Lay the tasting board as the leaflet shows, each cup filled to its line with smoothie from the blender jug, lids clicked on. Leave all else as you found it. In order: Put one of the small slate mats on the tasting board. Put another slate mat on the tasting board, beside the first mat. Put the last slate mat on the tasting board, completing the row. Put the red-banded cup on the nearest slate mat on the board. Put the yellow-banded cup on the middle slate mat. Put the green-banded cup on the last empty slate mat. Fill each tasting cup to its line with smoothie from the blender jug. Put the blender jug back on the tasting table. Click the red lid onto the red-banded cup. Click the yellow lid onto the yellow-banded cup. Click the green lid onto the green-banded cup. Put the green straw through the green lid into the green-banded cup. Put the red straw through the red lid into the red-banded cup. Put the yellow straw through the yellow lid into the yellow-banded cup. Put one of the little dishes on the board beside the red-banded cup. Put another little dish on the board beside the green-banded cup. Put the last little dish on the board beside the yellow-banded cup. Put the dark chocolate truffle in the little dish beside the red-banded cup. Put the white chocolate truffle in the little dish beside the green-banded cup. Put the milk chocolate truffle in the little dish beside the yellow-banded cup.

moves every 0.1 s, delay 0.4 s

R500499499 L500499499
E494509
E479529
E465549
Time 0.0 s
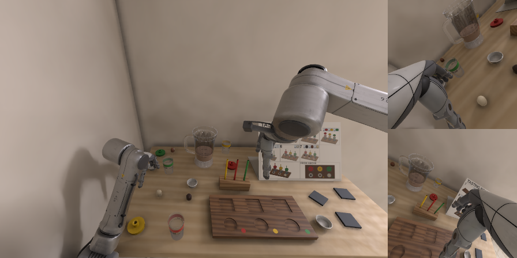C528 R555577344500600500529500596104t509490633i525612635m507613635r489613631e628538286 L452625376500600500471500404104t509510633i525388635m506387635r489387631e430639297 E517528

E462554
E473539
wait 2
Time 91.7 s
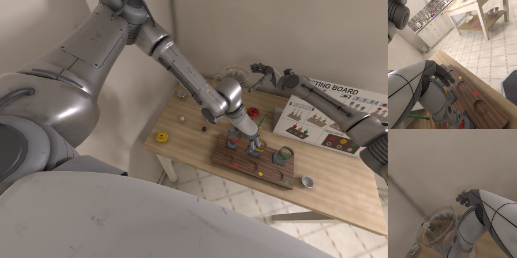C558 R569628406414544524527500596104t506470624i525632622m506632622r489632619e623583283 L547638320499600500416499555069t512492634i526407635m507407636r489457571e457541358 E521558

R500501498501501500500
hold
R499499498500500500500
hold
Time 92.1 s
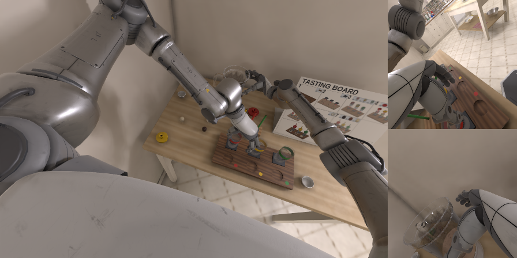C558 R566639409411534529531500595104t506470624i525632622m506632622r489632619e607598285 L547638320499600500416499555069t512492634i526407635m507407636r489457571e457541358 E521558

R499498498i500498501m500499500r500498501
R493504500t501506502i500494504m500495503r500495504
R485512503t501506503i500494504m500492506r500494504
R479519506t501507503i500495504m500496504r500494504
R476521507t501507502i500496503m500496503r500494504
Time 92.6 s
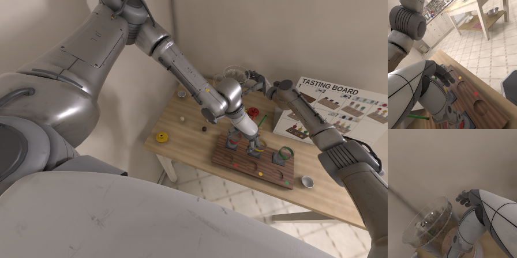C558 R566639409411534530532500595104t506470624i525632622m506632622r489632619e607599285 L547638320499600500416499555069t512492634i526407635m507407636r489457571e457541358 E521558

R478519506t500503502i500499500m500499500r500496503
R482516503t499503501i500495502m500496501
R489509500t499496498i500498502m500498502
Rt499498499i500501500m500501500
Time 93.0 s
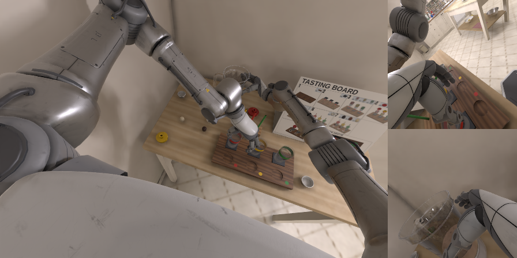C558 R561644411411534530531500595104t507475626i525625627m506626627r489626623e599601288 L547638320499600500416499555069t512492634i526407635m507407636r489457571e457541358 E521558

R499498498t499502500i500500499m500501499r500498501
Rt500506501i500498500m500498500r500497502
Rt499505501r500497502
R499497497t500501500i500503499m500501500r500499500
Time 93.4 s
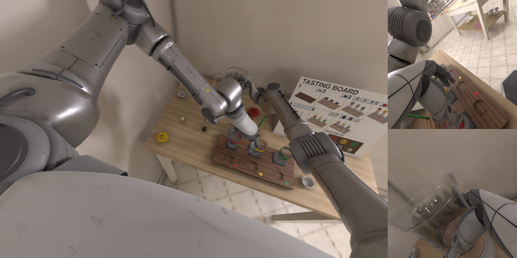C558 R554652413411534530531500595104t507479628i524621629m506622629r489622626e588601293 L548638320499600500416499555069t512492634i526407635m507407636r489457571e457541358 E521558

Ri500500501m500499502r500497502
Ri500498502m500497503r500495503
Rt500501500i500496503m500496503
Ri500495503m500495503r500494501
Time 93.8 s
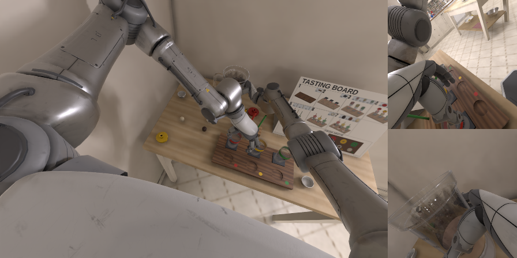C558 R554652414411534530531500595104t508481628i524620629m506622629r489619628e587601294 L547638320499600500416499555069t512492634i526407635m507407636r489457571e457541358 E521558

Ri500495503m500495503r500494501
Ri500494503m500495503
Ri501500500m500495502r500495500
Rm500494500r500496500
